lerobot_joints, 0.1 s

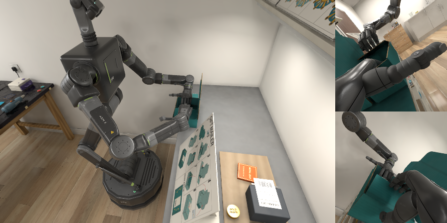R joints 43 31 -60 85 111 -45 -69, 436 15 902, 3 50 -86, 6 86 50, 62, tips 15 9 124, 21 85 125, 4 86 125, -13 85 122, -28 87 109. L joints 25 21 -6 60 86 -97 -95, 421 195 814, -8 -47 -88, 1 88 -47, 60, tips 123 -19 41, 21 -91 126, 3 -96 126, -13 -91 122, -28 -92 108. Torso joints 370. Base. Camera 491 -794 1606, -14 76 -64, 99 15 -4
{"right_j1.pos": 42.6, "right_j2.pos": 30.6, "right_j3.pos": -60.2, "right_j4.pos": 85.2, "right_j5.pos": 110.6, "right_j6.pos": -45.3, "right_j7.pos": -69.2, "right_grip.pos": 64, "right_thumb_x.pos": 15.2, "right_thumb_y.pos": 9.0, "right_thumb_z.pos": 124.5, "right_index_x.pos": 20.9, "right_index_y.pos": 85.1, "right_index_z.pos": 125.2, "right_middle_x.pos": 4.2, "right_middle_y.pos": 86.2, "right_middle_z.pos": 125.1, "right_ring_x.pos": -12.6, "right_ring_y.pos": 85.3, "right_ring_z.pos": 121.9, "right_little_x.pos": -27.7, "right_little_y.pos": 86.9, "right_little_z.pos": 109.2, "left_j1.pos": 24.8, "left_j2.pos": 21.3, "left_j3.pos": -5.7, "left_j4.pos": 60.0, "left_j5.pos": 86.3, "left_j6.pos": -97.0, "left_j7.pos": -95.0, "left_grip.pos": 62, "left_thumb_x.pos": 123.1, "left_thumb_y.pos": -18.8, "left_thumb_z.pos": 41.2, "left_index_x.pos": 21.2, "left_index_y.pos": -91.1, "left_index_z.pos": 125.6, "left_middle_x.pos": 2.9, "left_middle_y.pos": -96.2, "left_middle_z.pos": 125.9, "left_ring_x.pos": -13.1, "left_ring_y.pos": -91.0, "left_ring_z.pos": 121.8, "left_little_x.pos": -28.1, "left_little_y.pos": -92.3, "left_little_z.pos": 107.6, "t1.pos": 369.6, "forward.pos": 0.0, "left.pos": 0.0, "turn_left.pos": 0.0}

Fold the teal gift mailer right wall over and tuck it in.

{"right_j1.pos": 41.8, "right_j2.pos": 28.9, "right_j3.pos": -60.6, "right_j4.pos": 82.8, "right_j5.pos": 110.5, "right_j6.pos": -44.9, "right_j7.pos": -71.1, "right_grip.pos": 65, "right_thumb_x.pos": 15.2, "right_thumb_y.pos": 8.8, "right_thumb_z.pos": 124.5, "right_index_x.pos": 20.9, "right_index_y.pos": 84.7, "right_index_z.pos": 125.2, "right_middle_x.pos": 4.4, "right_middle_y.pos": 87.3, "right_middle_z.pos": 125.4, "right_ring_x.pos": -12.7, "right_ring_y.pos": 85.5, "right_ring_z.pos": 121.9, "right_little_x.pos": -27.7, "right_little_y.pos": 87.1, "right_little_z.pos": 109.1, "left_j1.pos": 25.1, "left_j2.pos": 21.0, "left_j3.pos": -6.3, "left_j4.pos": 58.1, "left_j5.pos": 85.6, "left_j6.pos": -97.0, "left_j7.pos": -95.4, "left_grip.pos": 60, "left_thumb_x.pos": 123.1, "left_thumb_y.pos": -18.9, "left_thumb_z.pos": 41.3, "left_index_x.pos": 21.8, "left_index_y.pos": -90.1, "left_index_z.pos": 126.2, "left_middle_x.pos": 3.0, "left_middle_y.pos": -92.9, "left_middle_z.pos": 126.5, "left_ring_x.pos": -13.1, "left_ring_y.pos": -90.8, "left_ring_z.pos": 121.9, "left_little_x.pos": -27.5, "left_little_y.pos": -92.6, "left_little_z.pos": 107.9, "t1.pos": 369.5, "forward.pos": 0.0, "left.pos": 0.1, "turn_left.pos": 0.0}
